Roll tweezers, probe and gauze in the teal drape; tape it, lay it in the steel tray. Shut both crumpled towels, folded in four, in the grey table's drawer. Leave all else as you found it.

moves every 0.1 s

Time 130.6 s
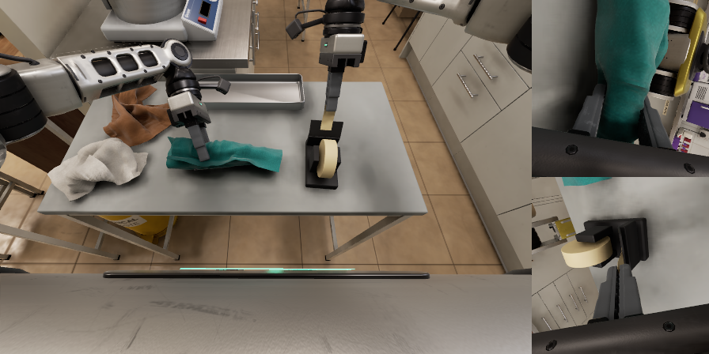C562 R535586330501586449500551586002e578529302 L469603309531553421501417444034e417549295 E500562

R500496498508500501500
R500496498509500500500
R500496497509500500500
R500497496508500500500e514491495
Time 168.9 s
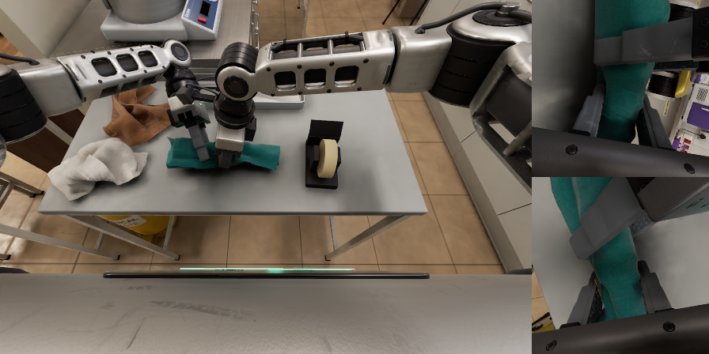C562 R478606313476597497500503600036e562540304 L469603310531554422502417444033e417549295 E500562

hold
R500500499500500500497
hold
hold
L500500501500500500515
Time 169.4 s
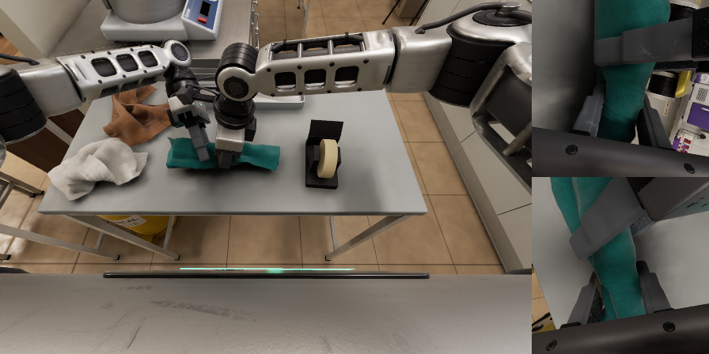C562 R478606313476597497500503600036e562540304 L469604310531554422502417444033e417549295 E500562

hold
hold
hold
hold
hold
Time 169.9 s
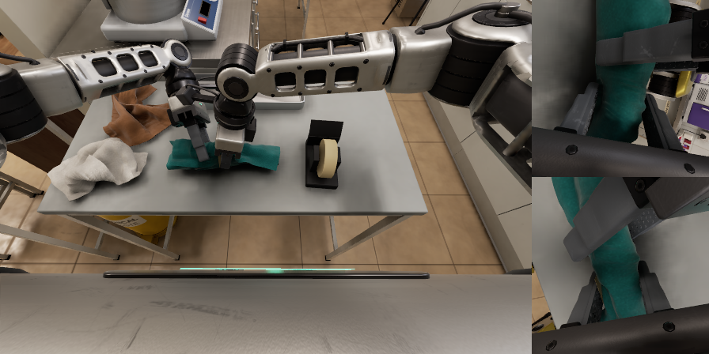C562 R478606313476597497500503600036e562540304 L469604310531554422502418444048e417549295 E500562

hold
hold
hold
L499499502
L499497505
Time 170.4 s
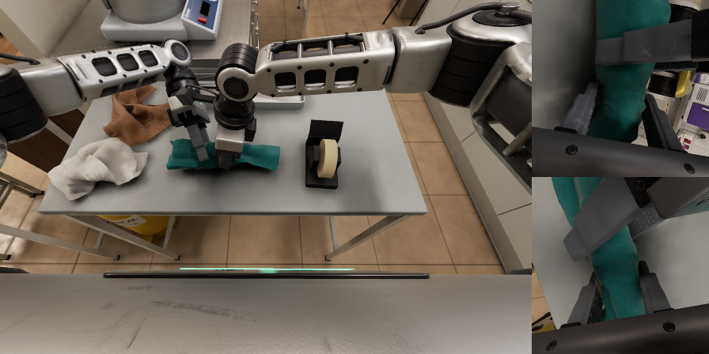C562 R478606313476597497500503600036e562540304 L469603310531554422502417444048e417549295 E500562

L498494509
L496492512
L493489514502500500500
L491487515504500500500
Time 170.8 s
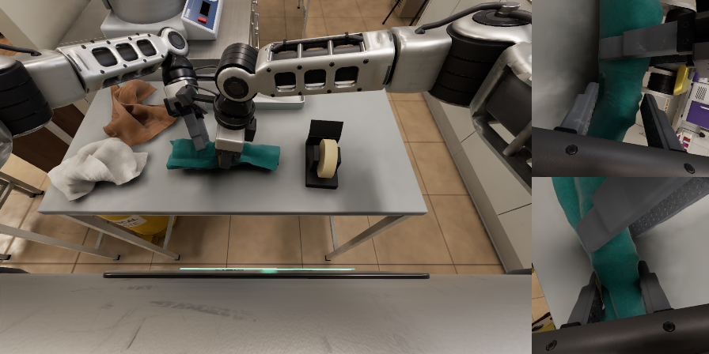C562 R478606313476597497500503600036e562540304 L467600315531555422502418443048e419547297 E500562

L488486514508500499500
L487486512512501499500
L485486511514501499500
L483486508514500499500
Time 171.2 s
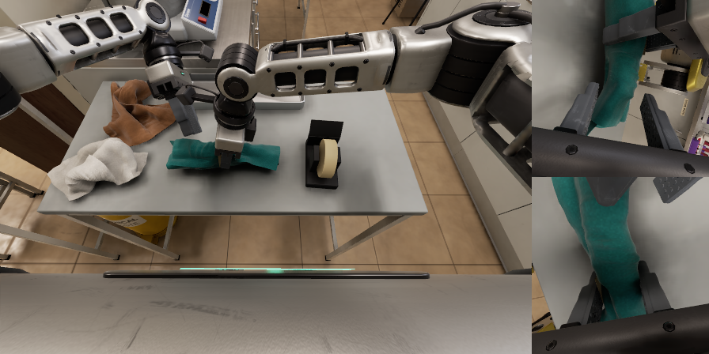C562 R478606313476597497500503600036e562540304 L461593321531567432501429430048e412541295 E500562

L482488505513500500500
L481489504513501501500
L480489503512501502500e478484488
L478488502512501502500
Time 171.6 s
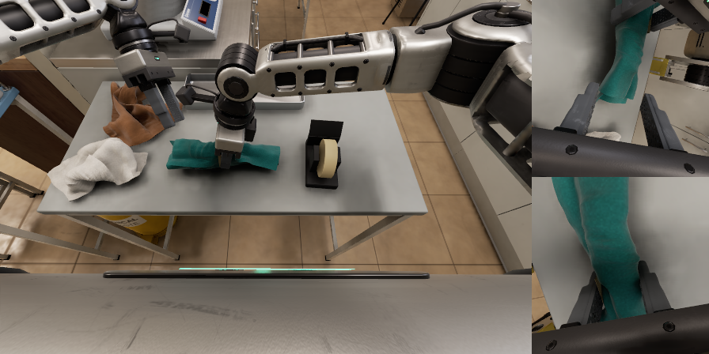C562 R478606313476597497500503600036e562540304 L453588323530579447501444417048e401535290 E500562

L476489502512502502500
L475490502512501503500
L474490501512501503500
L473490500512501502500
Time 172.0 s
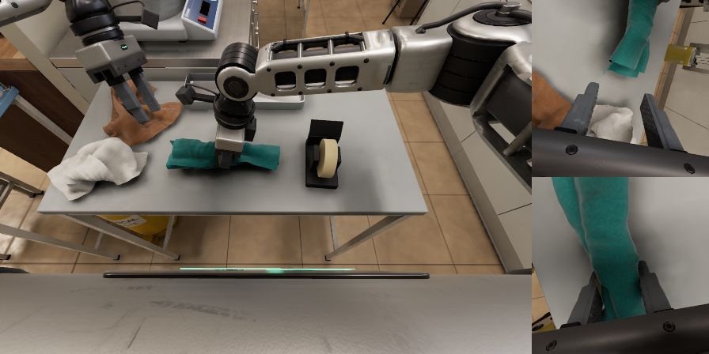C562 R478606313476597497500503600036e562540304 L442583323525589463501461408048e392530282 E500562

L473491500512501502500
L473493500511501502500
L477494500509501502500
L481495499507501502500
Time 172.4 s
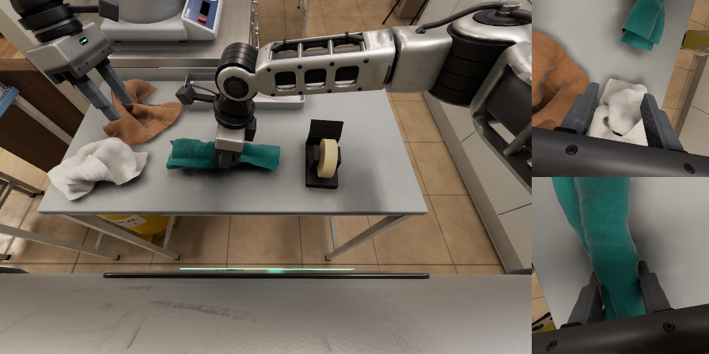C562 R478606313476597497500503600036e562540304 L430580323522595478501477403048e384528272 E500562

L487497499505501501500
L492498500503500500500
hold
hold
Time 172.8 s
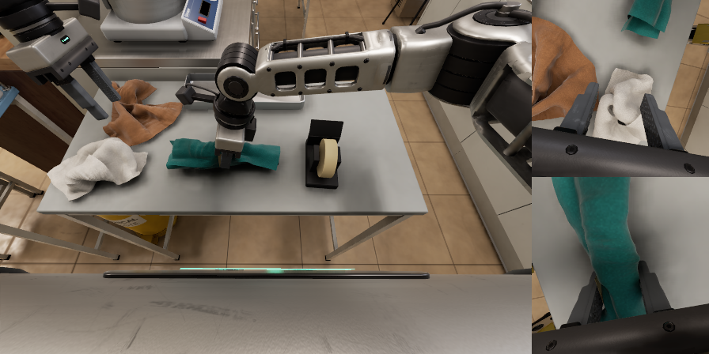C562 R478606313476597497500503600036e562540304 L426579323521596483501482402048e382527268 E500562

hold
R500497501
R500495501
R500492502501500499500
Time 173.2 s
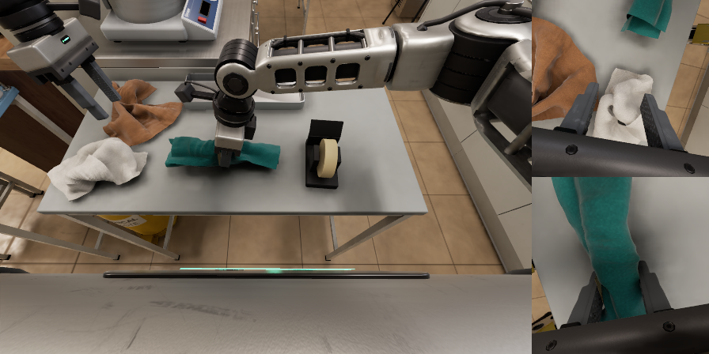C562 R478605313476597497500503600036e562540304 L426579323521596483501482402048e382527269 E500562

R501489503502500498500
R501485505503500498500
R501482507503500498500
R502484509503500497500
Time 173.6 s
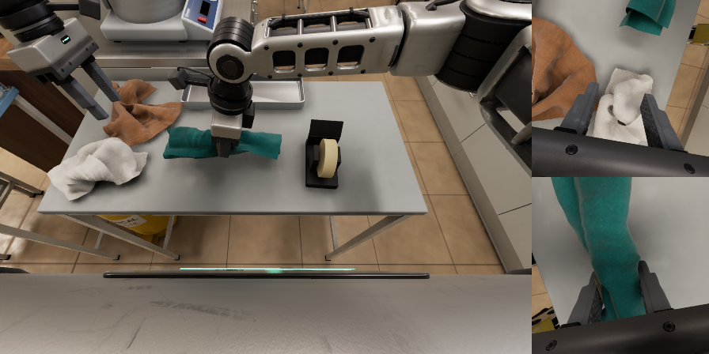C562 R479598316479598501500499600036e561535305 L426579323521596483501482402048e382527269 E500562

R502488512504500497500
R503492515505500498500
R504494519505500499500
R505496522505500499500
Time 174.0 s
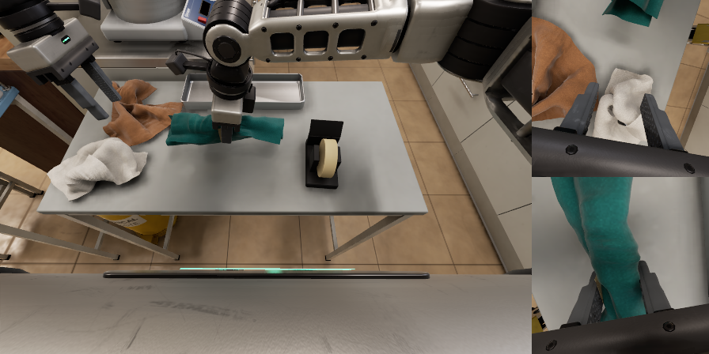C562 R480595323482598508500491600036e561532305 L426579323521596483501482402048e382527269 E500562

R505496524505500499500e499492501
R505496525506500499500 Le499496499
R505496526506500499500
R505497527505500500500
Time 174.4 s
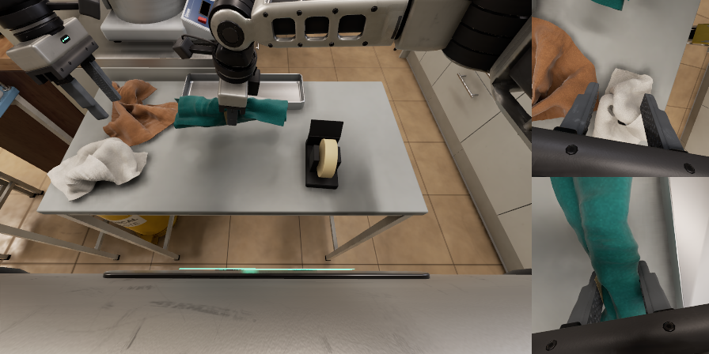C562 R483593335483597517500483599036e560529305 L426579323521596483501482402048e382526269 E500562

R505499528505500500500
R505499527505500499500
R505499526505500499500 L500500499
R504499525506500499500
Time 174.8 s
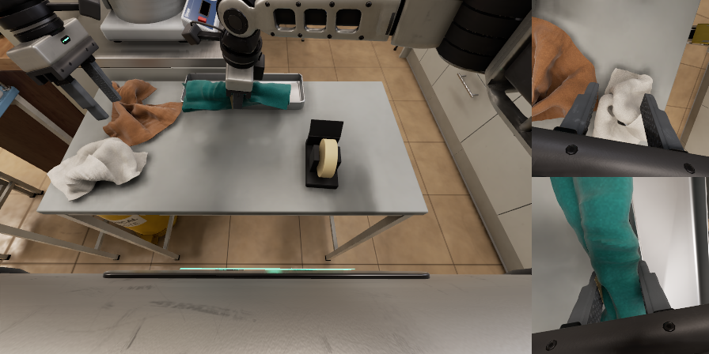C562 R485593347484596524500476597036e559529305 L426579323521596483501482402048e382526268 E500562

R504500524506500499500
R504501524505500500500
R504502524505501500497
R503503524506501499500
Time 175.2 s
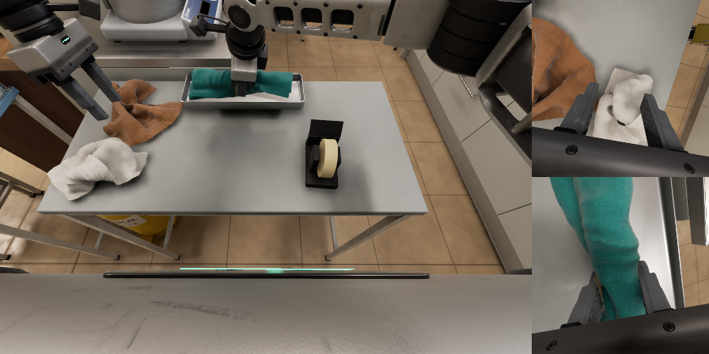C562 R486593358485594532500468595036e557530305 L426579323521596483501482402048e382526268 E500562

R503503523505500499500
R502503521505500500500
R503503519505500500500
R502503515503500500500
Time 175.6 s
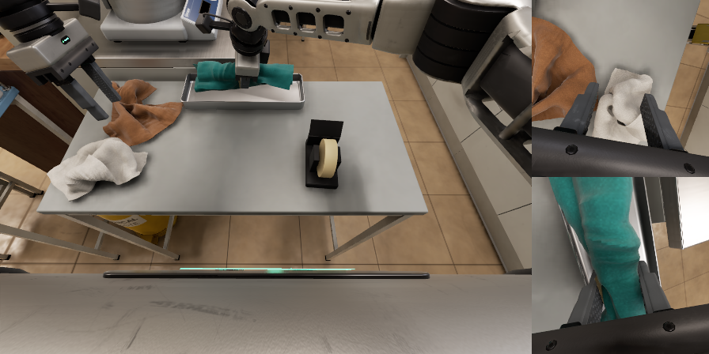C562 R487595366486592537500462593036e554532305 L426579323521596483501482402048e382526268 E500562

R501502511502500500500
R500501507502500500500
R501501505
R501500503501500500500
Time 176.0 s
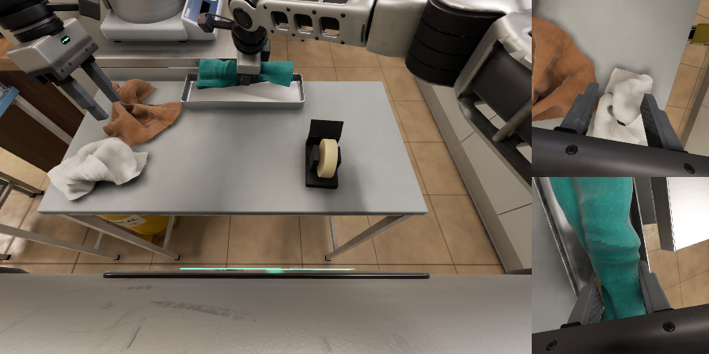C562 R488596370486591540499460592036e552533305 L426579323521596483501482402048e382526268 E500562

hold
hold
hold
R500500500
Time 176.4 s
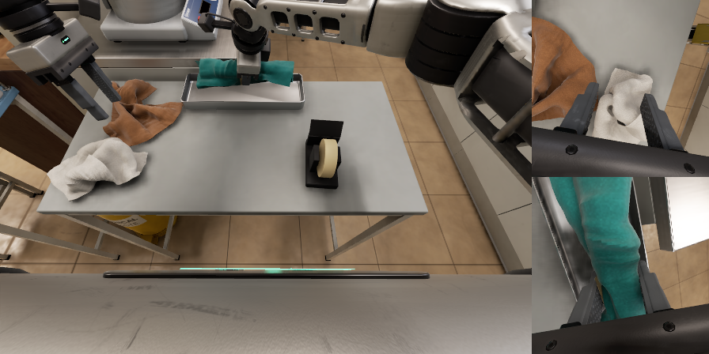C562 R488596370486590540499459591036e552533305 L426579323521596483501482402048e382526268 E500562

hold
hold
hold
hold
